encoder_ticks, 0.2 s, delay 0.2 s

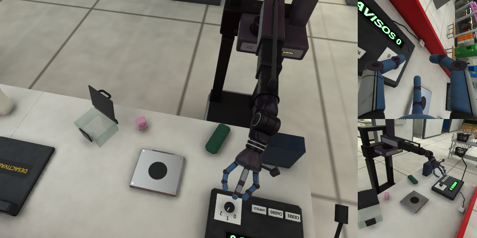R joints 2 133 118 -20 -34 84, 943 -83 187, 82 -23 -52, 2 -90 43, 60, tips 0 -38 147, 33 19 146, -33 19 146. Torso joints 735. Camera 1215 -217 952, -56 -12 -82, -21 98 0
2074,133,118,1816,1663,3006,60,0,-38,147,33,19,146,-33,19,146,735

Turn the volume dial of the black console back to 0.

2073,133,118,1815,1664,3006,60,0,-38,146,33,19,146,-33,19,146,687
